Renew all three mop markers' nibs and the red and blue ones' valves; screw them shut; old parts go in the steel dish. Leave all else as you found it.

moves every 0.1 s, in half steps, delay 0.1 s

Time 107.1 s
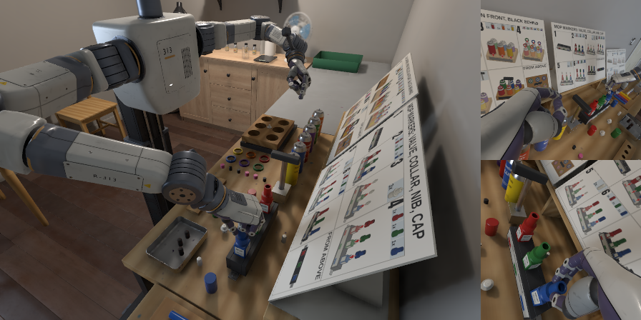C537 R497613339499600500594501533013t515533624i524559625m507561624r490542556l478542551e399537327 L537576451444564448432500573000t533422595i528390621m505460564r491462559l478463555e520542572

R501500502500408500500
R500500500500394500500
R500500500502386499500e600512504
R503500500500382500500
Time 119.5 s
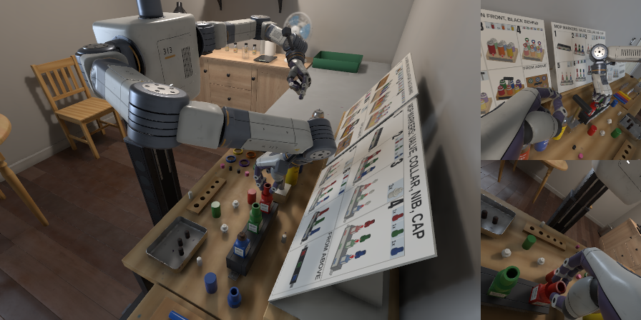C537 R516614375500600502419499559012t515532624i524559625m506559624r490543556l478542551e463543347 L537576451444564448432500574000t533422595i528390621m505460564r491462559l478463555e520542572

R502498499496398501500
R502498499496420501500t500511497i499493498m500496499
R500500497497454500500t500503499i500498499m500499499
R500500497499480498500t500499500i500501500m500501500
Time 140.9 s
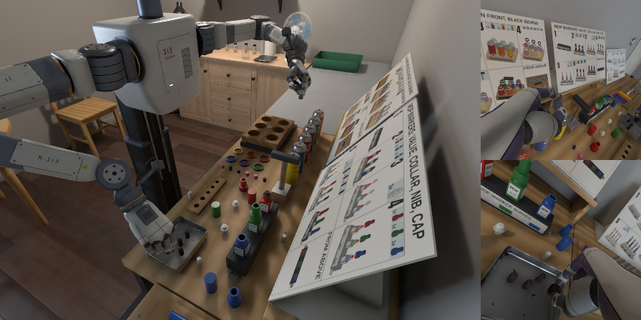C537 R449633341502600498580497439003t515533624i516557626m506545564r490543558l478541552e357544343 L537576451444564448432500573000t533422595i528390621m505460564r491462559l478463555e520542572

R500530500e526496482
R500520500t501506498i501494498e518500487
R500510500t500502500i500498500
Rt500499500i500501500
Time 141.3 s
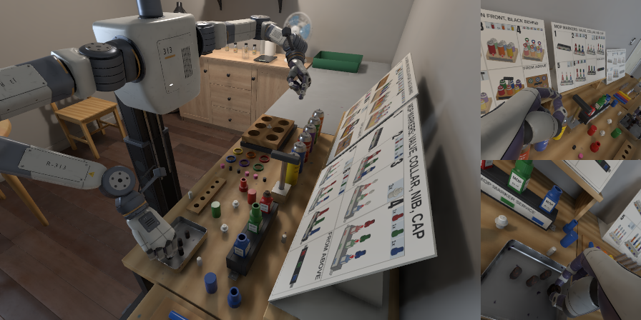C537 R449639341502600498579497439004t515533624i516557626m506545564r490543558l478541552e362543340 L537576451444564448432500574000t533422595i528390621m505460564r491462559l478463555e520542572

R500500500500498500500t500497500i500503500
Rt500495500i499505500
Rt500492499i499510499m500500502r500498503l500499502
Rt500495500i499507500m500497505r500499504l501497503
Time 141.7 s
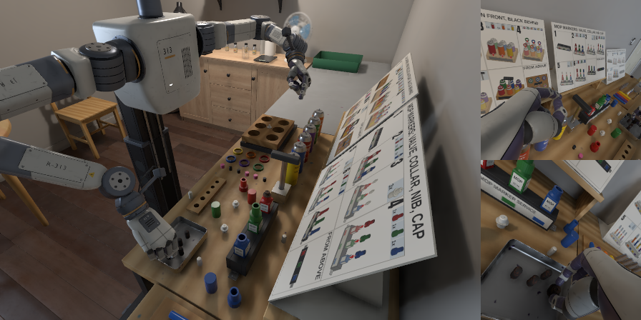C537 R450639341502600498580497440010t515528625i515561626m506545564r490542558l478541552e363543340 L537576451444564448432500574000t533422595i528390621m505460564r491462559l478463555e520542572

Rt501499500i500504500m500499504r500500504l501498504
Rt500502500r500500504l501498503
R500490500t500502500m500500502r500500502l500500502
R501474502m500500502r500500502l500500502
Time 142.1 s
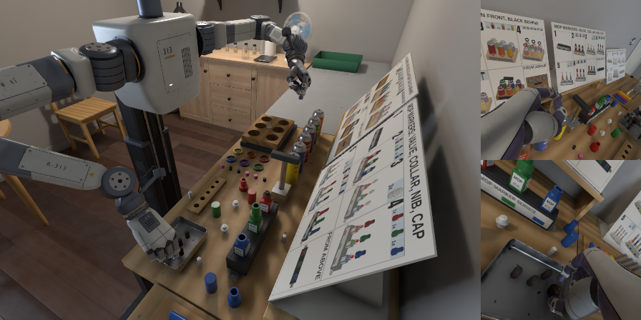C537 R449639341502600498580497440014t515526624i515567626m506544569r490541563l479538557e363543340 L537576451444564448432500574000t533422595i528390621m505460564r491462559l478463555e520542572

R516460509500494500500m500500502r500500502
R541454520500486500500m500500502l500500502
R570450534500476500500m500500502r500499501
R595448546501468502500m500500502r500499501
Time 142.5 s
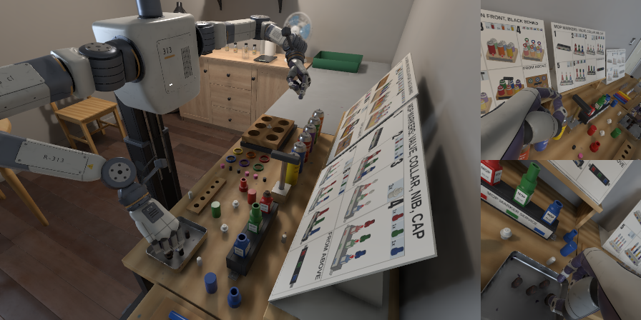C537 R454631344502600498583497445013t515527624i515567626m506543571r490541565l479539559e361542341 L537576452444564448432500574000t533422595i528390621m505460564r491462559l478463555e520542572

R610446553501460502500m500500502
R617446560501454502500m500500502
R616450558501452502500m500501502
R617452560501452502500
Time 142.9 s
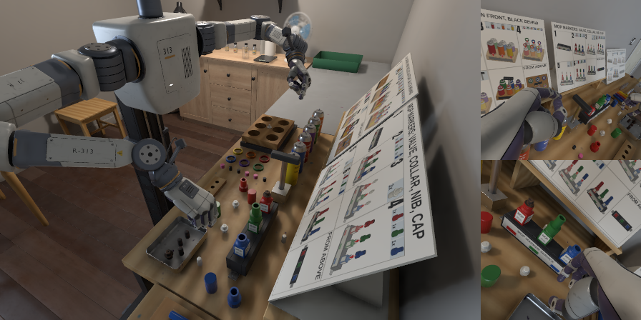C537 R475621354501600499595498469013t515527624i515567626m506543573r490540566l479539559e375545333 L537576451444564448432500574000t533422595i528390621m505460564r491462559l478463555e520542572

R619456559500452500500
R620460560500454500500e630486477
R620466560500456500500
R614474559501460502500
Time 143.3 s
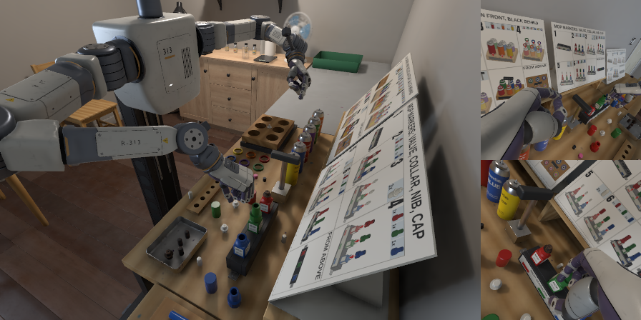C537 R498613366501600500600499501014t515527624i515567626m506544574r490540566l479539559e399545327 L537576451444564448432500574000t533422595i528390621m505460564r491462559l478463555e520542572

R596490550501468502500
R568508535500478500500
R537516518499488498500
hold
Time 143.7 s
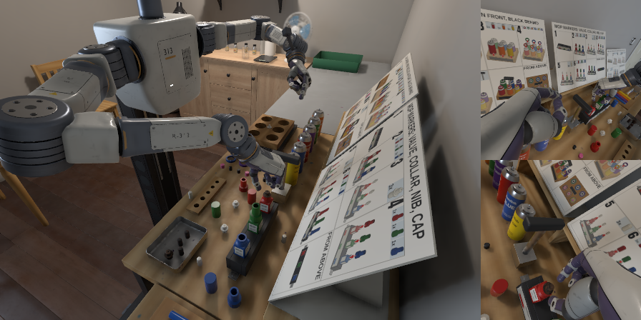C537 R515611375499600500598501521014t515527624i515567626m506544575r490540566l479539559e422543328 L538576452444564448432500574000t533422595i528390621m505460564r491462559l478463555e520542572

R503504500
hold
hold
R500510500
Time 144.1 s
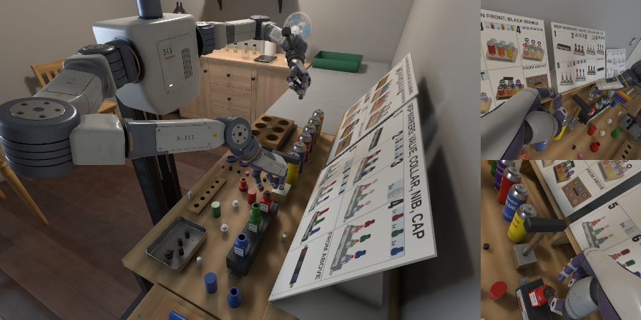C537 R516612375500600500598500522014t515527624i515567626m506544575r490540566l479539559e424543328 L537576451444564448432500574000t533422595i528390621m505460564r491462559l478463555e520542572

R500520500
R497526500
R500522500
R500516500
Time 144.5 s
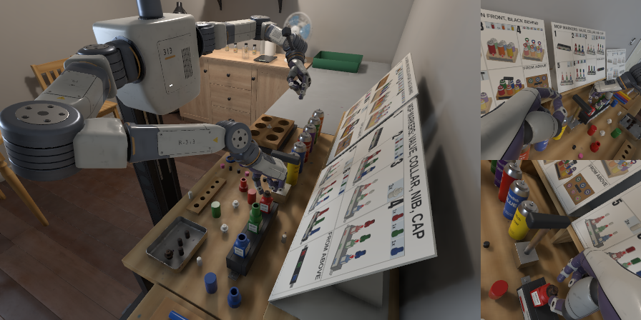C537 R516616375500600500598500522014t515527624i515567626m506544575r490540566l479539559e424545328 L537576451444564448432500574000t533422595i528390621m505460564r491462559l478463555e520542572

Rt500505500i500494500
R500502500
Rt500505500i500493500
Rt500504500i501493500
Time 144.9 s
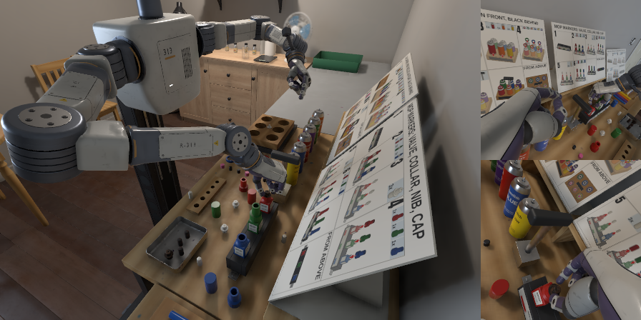C537 R516617375500600500598500522007t515531624i515562626m506544575r490540566l479539559e425546328 L537576451444564448432500573000t533422595i528390621m505460564r491462559l478463555e520542572

Rt500504500i501493500
Rt500500499i501492500
Rt500503499i501495498
Rt500508498i501492497m500500498r500500498l500501499
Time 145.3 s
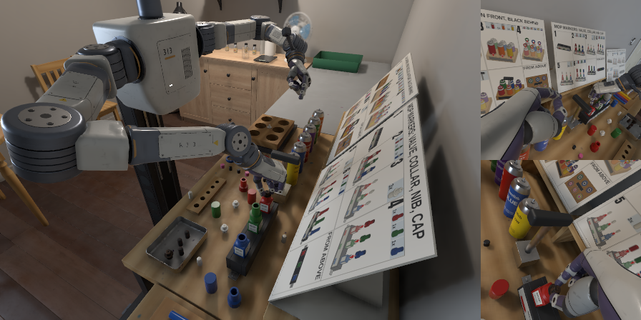C537 R516617375500600500598500522004t515531625i516557627m506544575r490540566l479539559e425546328 L537576451444564448432500573000t533422595i528390621m505460564r491462559l478463555e520542572

R499500498t501511498i501493497m500500497r500500497l501500497
R497484500m500500497r500500497l501500497
R494470499500498500500t501508498m500500497r500500497l501501497
R479470495500494500500i501491497m500500497r500500497l500500498e474478494
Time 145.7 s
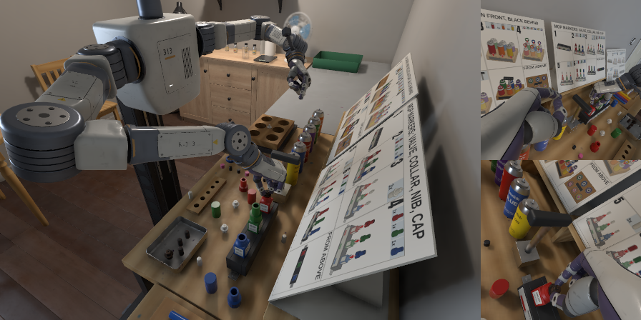C537 R516615375500600500598500522003t515533625i516558626m506544571r490540562l479539556e424545328 L537576451444564448432500573000t533422595i528390621m505460564r491462559l478463555e520542572

R456486489500490500500m500500497r500500497l500500498
R426502481502482499500m500500497r500500497l500500498
R398514473502472499500
R385520468502466499500m500500497r500501498l500501499
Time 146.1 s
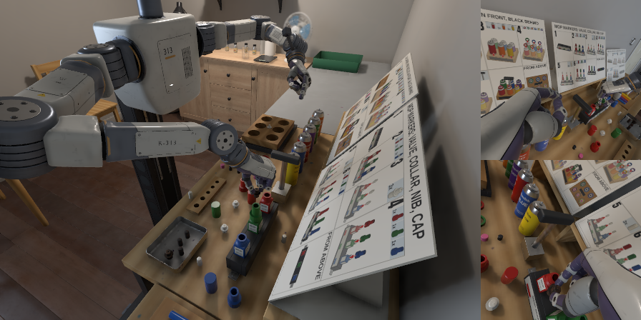C537 R506613372501600500595499530003t515533625i516557626m507544568r490540559l479540554e416543327 L537576452444564448432500574000t533422595i528390621m505460564r491462559l478463555e520542572

R378524468502462499500
R379528470502460499500
R379532470500458500500m500500499r499501499l500501499
R378534468501458502500
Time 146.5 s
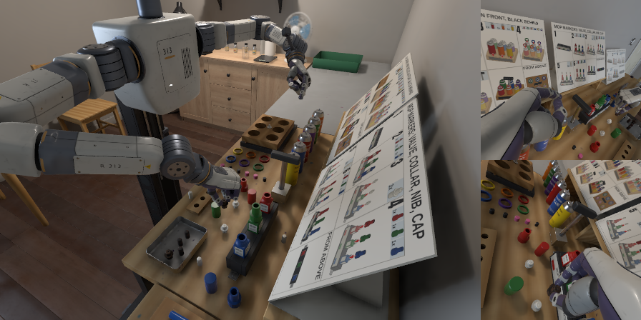C537 R483618366502600501585498553003t515533625i516557626m507544565r490541558l478540553e392544328 L537576451444564448432500573000t533422595i528390621m505460564r491462559l478463555e520542572

R379536467503460500500
R385538468503464500500
R393538472502468499500
R419536478500476500500
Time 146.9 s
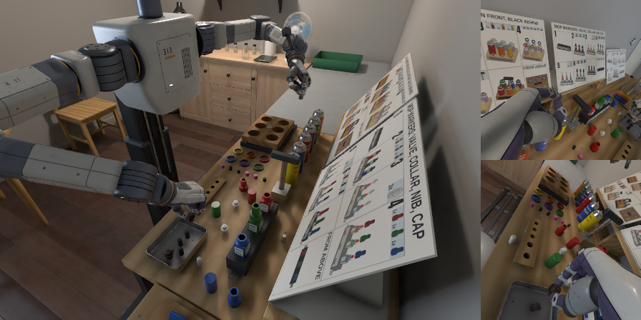C537 R458626360502600502567497574003t515533625i516557626m507544565r490542557l478541552e369544336 L537576451444564448432500573000t533422595i528390621m505460564r491462559l478463555e520542572

R445532484501482502500
R473520492
hold
hold
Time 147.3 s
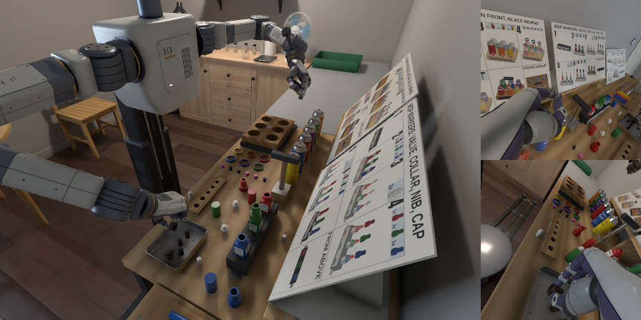C537 R450630358502600503561497579003t515533625i516557626m507544565r490542557l478541552e366544337 L537576451444564448432500573000t533422595i528390621m505460564r491462559l478463555e520542572

hold
R501514502
R503528500
R500536500t502508498r500501500
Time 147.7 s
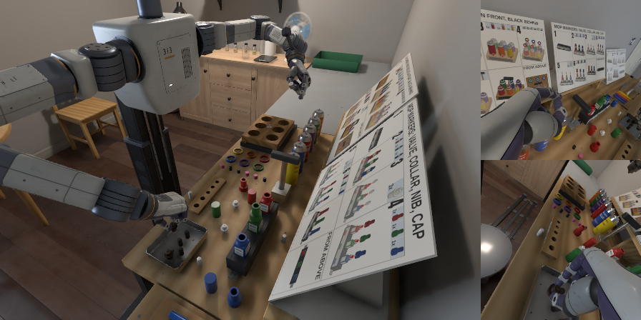C537 R450632358502600503561497579003t515533625i516557626m507544565r490542557l478541552e367544337 L537576452444564448432500573000t533422595i528390621m505460564r491462559l478463555e520542572

R502534499
R500528500
R500520500t501506498i501494498
R500510500t500502499i500498499
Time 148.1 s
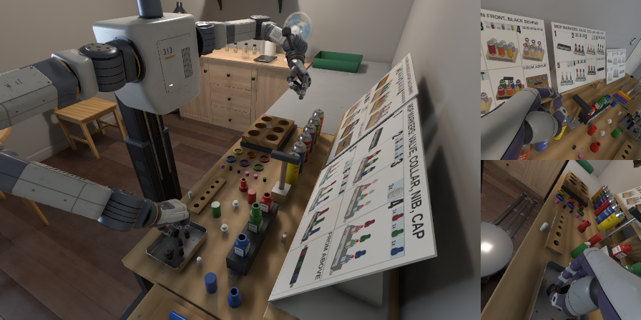C537 R450638358501600503561497579003t515533625i516557626m507544565r490542557l478541552e370545335 L537576451444564448432500574000t533422595i528390621m505460564r491462559l478463555e520542572

R500504500499498498500t500499500i500501500
Rt500497500i500503500
Rt500495500i499505500
Rt500492500i499511499m500499503r500500502l500499502
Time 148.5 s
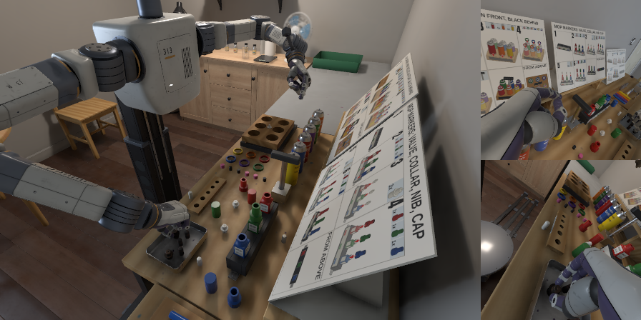C537 R450639358502600502560497580006t515530624i516559626m507544565r490542557l478541552e371545335 L537576451444564448432500574000t533422595i528390621m505460564r491462559l478463555e520542572

Rt500496500i499508500m500498504r500497504l501497503
Rt500499500i500504500m500498505r500497504l501497504
R501490502500502500500t500502500m500500505r500498504
R503474500500504500500i500499500
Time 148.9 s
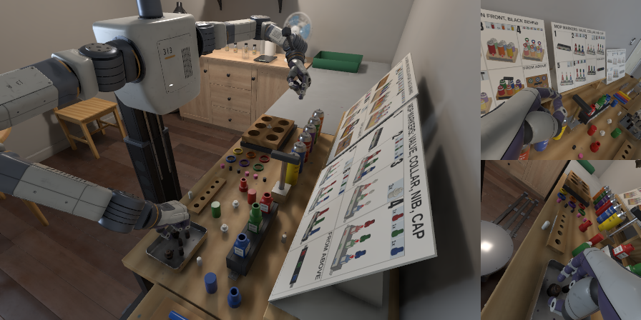C537 R450639358502600502560497580014t515526624i515568626m507542570r490539561l479538556e371545335 L537576451444564448432500574000t533422595i528390621m505460564r491462559l478463555e520542572

R518464502500514500500m499501504r500500502l500500502
R543466506498528501500m499501502r500500502
R563476510500542503500
R568488511500548503500r500501502l501501501
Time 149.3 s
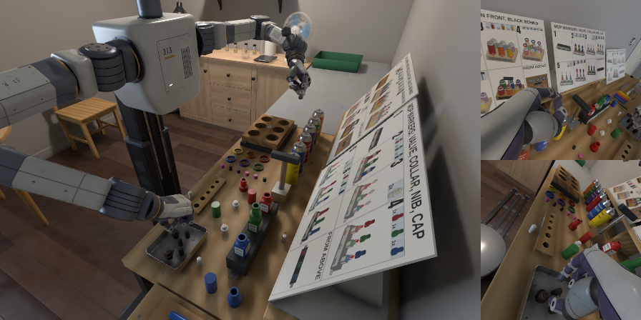C537 R457632359501600501573498569013t515527625i515568626m506543574r490539565l478538558e371544335 L537576452444564448432500573000t533422595i528390621m505460564r491462559l478463555e520542572

R566494510498550501500
R564496511498550501500l500501501
R563498510500548500500m500500501
R566502510500548500500
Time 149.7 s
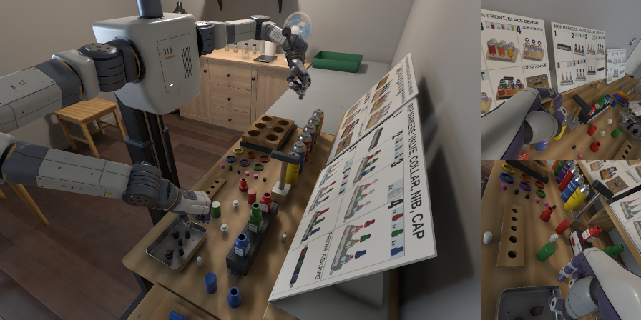C537 R470631361500600500591499542014t515527625i515568626m506543574r490540566l479539559e378546332 L537576451444564448432500574000t533422595i528390621m505460564r491462559l478463555e520542572

R565504509500548500500
R565506509498546501500
R556514507498540501500
R546518507500532500500
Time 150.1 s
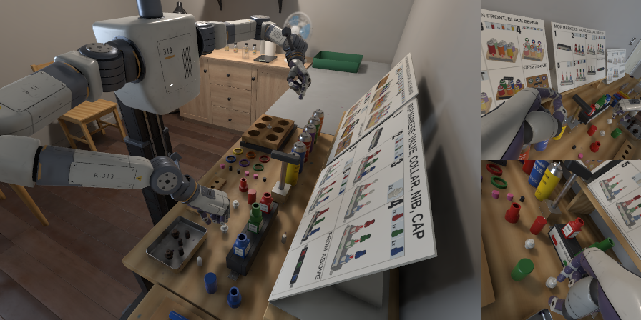C537 R481632362500600500599500517013t515527625i515568626m506543574r490540566l478539559e386548330 L537576451444564448432500574000t533422595i528390621m505460564r491462559l478463555e520542572

R527514503499520498500
hold
R500500500500502500500
hold
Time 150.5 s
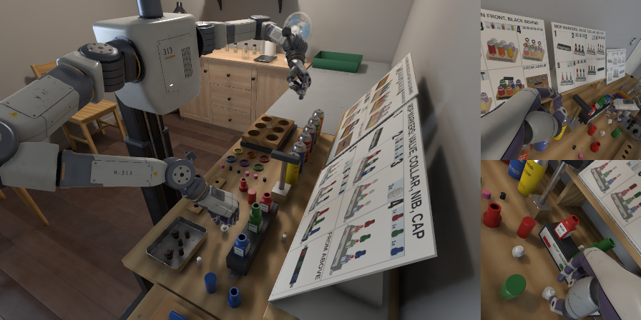C537 R486635363500600500600500505013t515527625i515568626m506543574r490540566l478539559e393552328 L537576451444564448432500574000t533422595i528390621m505460564r491462559l478463555e520542572

hold
R499502498
R499510498
R499520498
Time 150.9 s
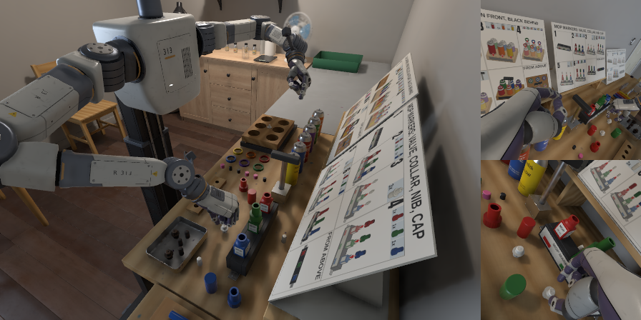C537 R485635363500600500600500505013t515527625i515568626m506543574r490540566l478539559e393552328 L537576451444564448432500574000t533422595i528390621m505460564r491462559l478463555e520542572

R500526500
R500524500
R500516500
R500508500t500505500i500494500
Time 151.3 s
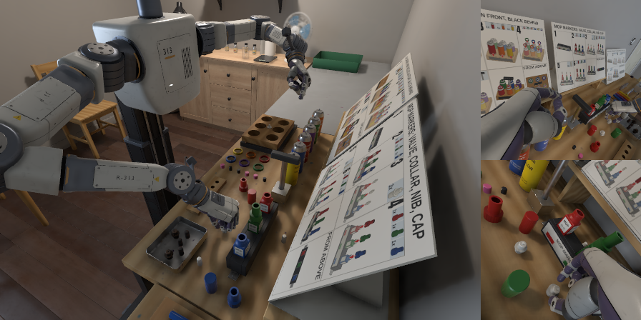C537 R485639363500600500600500505013t515527625i515568626m506543574r490540566l478539559e395554328 L537576451444564448432500573000t533422595i528390621m505460564r491462559l478463555e520542572

hold
Rt500505500i501493500
Rt500505500i501493500
Rt500505500i501493500
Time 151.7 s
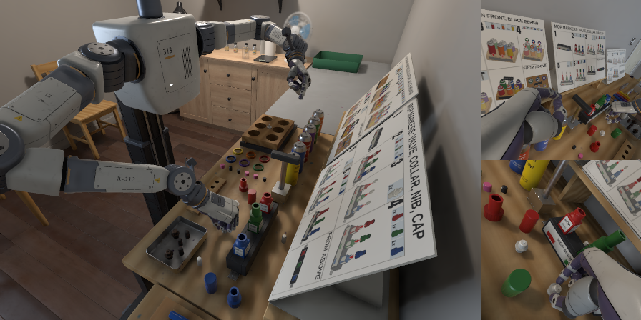C537 R485640363500600500600500505005t515532625i516561626m506543574r490540566l478539559e395554328 L537576451444564448432500573000t533422595i528390621m505460564r491462559l478463555e520542572

Rt500501499i500497499
R499502498t501505498i501493497m500500499r500500499
Rt500508497i501491496m500500497r500500497l501500497
R499498498t501509498i501493498
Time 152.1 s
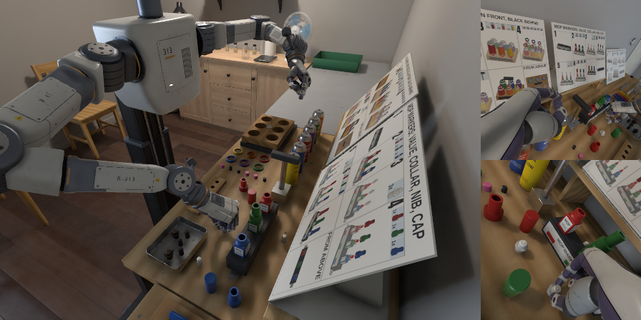C537 R485640363500600500600500505003t515532624i516558625m506544574r490540565l478539559e395554328 L537576451444564448432500573000t533422595i528390621m505460564r491462559l478463555e520542572

R500480497m500500497r500500497
R506456491m500500497r500500497l501500498
R516430474499500498500m500500497l500500498
R526412453500500497500t501507498m500500497r500500497l500500498
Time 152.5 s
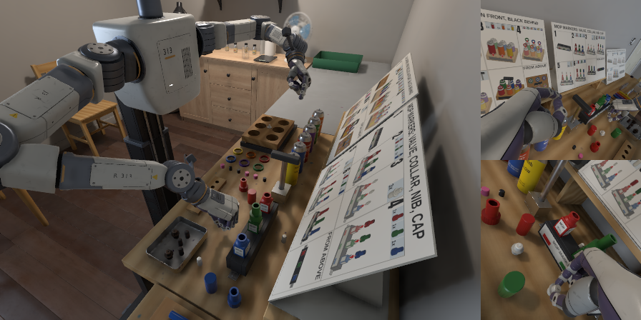C537 R486635361500600500600500505002t515533624i516558626m506544570r490540562l479539556e393552328 L537576451444564448432500574000t533422595i528390621m505460564r491462559l478463555e520542572

R536404433500500497500
R541402423500500497500m500500497r500501498l500501498
R544416423500500497500
R539436429500500497500m500500497r500501499
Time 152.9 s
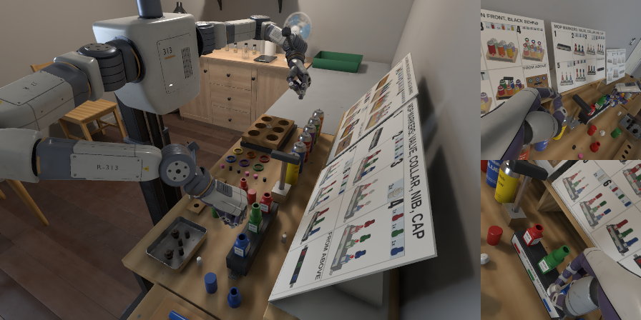C537 R493616349502600500600498505003t515533624i516558626m506544567r490541559l479540553e390547329 L537576451444564448432500573000t533422595i528390621m505460564r491462559l478463555e520542572

R529472448
R517502469r500501499l500501499
R508512487
R502508496
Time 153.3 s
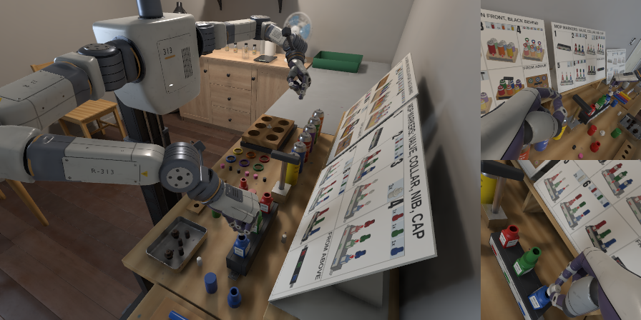C537 R498612340503600500600497505003t515533624i516558626m506544565r490542558l478541552e393545328 L537576451444564448432500573000t533422595i528390621m505460564r491462559l478463555e520542572

hold
hold
R500500500
R499502498
R500504497
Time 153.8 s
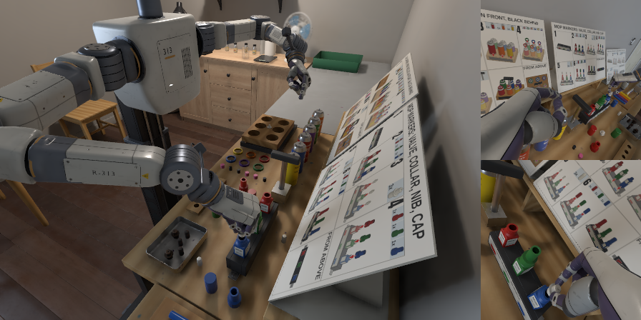C537 R498612340503600500600497505003t515533624i516558626m506544565r490542558l478541552e393546328 L537576451444564448432500574000t533422595i528390621m505460564r491462559l478463555e520542572

R499508498
R499512498
R500516500
R500520500
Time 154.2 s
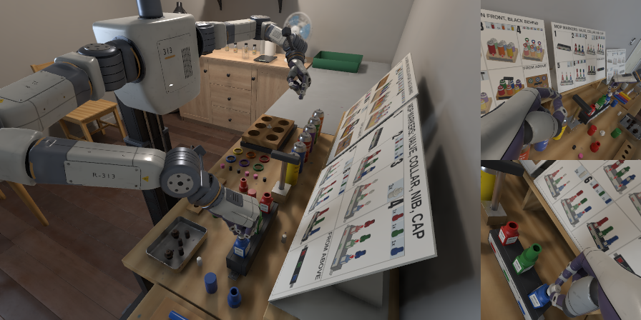C537 R498614339503600500600497505003t515533624i516558626m506544565r490542558l478541552e393546328 L537576451444564448432500574000t533422595i528390621m505460564r491462559l478463555e520542572

R500520500
R500518500
hold
R500506500
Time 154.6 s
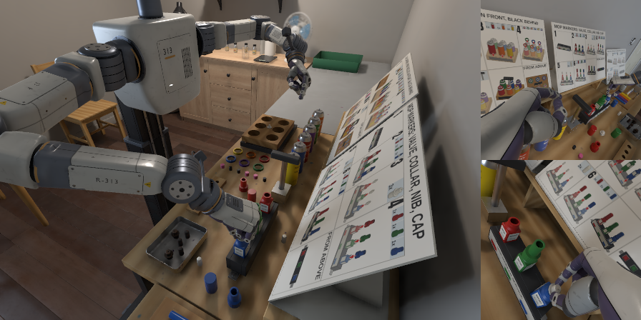C537 R498617339503600500600497505003t515533624i516558626m506544565r490542558l478541552e394547328 L537576451444564448432500573000t533422595i528390621m505460564r491462559l478463555e520542572

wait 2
R500502500t500504499i500496499
R500502500500498500500t500499500i500499500
Rt500498500i500502500
R499502498500500500500t500496500i500504500
Rt500493500i499510500m500500502r500500502l500500502
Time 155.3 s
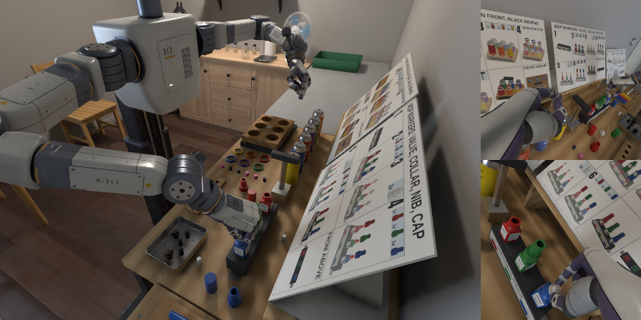C537 R498617339503600500600497506004t515532625i516558626m506544565r490542558l478541552e394547328 L537576451444564448432500574000t533422595i528390621m505460564r491462559l478463555e520542572

R500496500t500492500i499510499r500499504
R501476502t500497500m500499507l501498505
R500454507t501501500i500501500r500500504e490482500
R498442526500504500500t500502500i500498500m500501504r500501503l500500503
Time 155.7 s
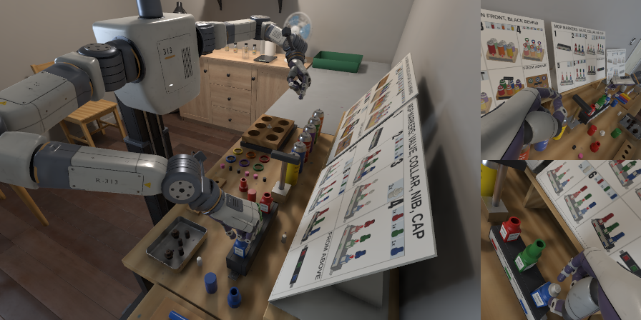C537 R498616339503600500600497505016t515525624i515569625m506543568r490541561l478540555e394547328 L537576451444564448432500573000t533422595i528390621m505460564r491462559l478463555e520542572

R495444552500508500500m500500502r500500502l500500502
R493468588500512503500m500500502r500500502l500500502
R490498612500514503500i500499500m500500502
R490530626500516503500r500499501
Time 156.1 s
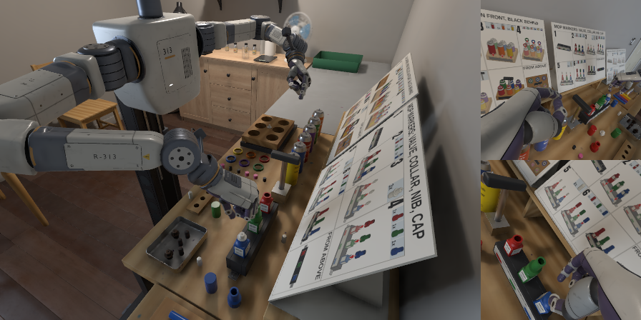C537 R497607348503600500600497500014t515527624i515567625m506543572r490541564l479539559e392544328 L537576451444564448432500574000t533422595i528390621m505460564r491462559l478463555e520542572

R489548624501518502500r500499501
R489566617501520502500m500500501
R489578607501518502500e586548501
R492588591501516502500
